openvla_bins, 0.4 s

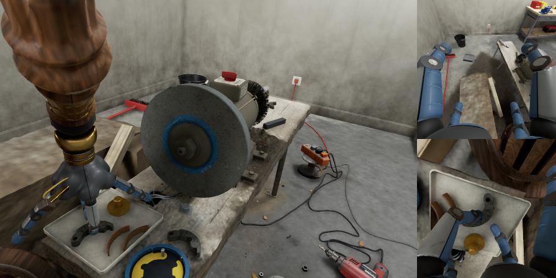R -289 201 647, -8 88 47, -54 -43 72, 33, tips 0 -26 179, 145 0 158, 0 27 180, -146 0 158. L -695 -635 663, 55 18 82, 78 -47 -42, 195, tips 0 110 179, 110 0 179, 0 -110 179, -110 0 179. Base. Camera 519, 7 -89 -46

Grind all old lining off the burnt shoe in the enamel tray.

128 128 125 144 106 144 43 128 129 128 128 128 128 128 124 126 128 128 128 128 128 128 128 128 128 255 128 128 128 128 128 128 128 128 128 128 128 128 128 128 128
